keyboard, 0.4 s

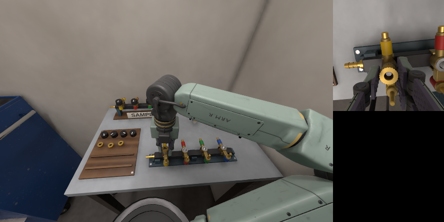R -5 384 237, -1 100 0, 100 1 -4, 24. Base. Camera 468, 0 64 77, 100 0 0

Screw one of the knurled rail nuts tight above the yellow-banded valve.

> d1 s1 q10 z15
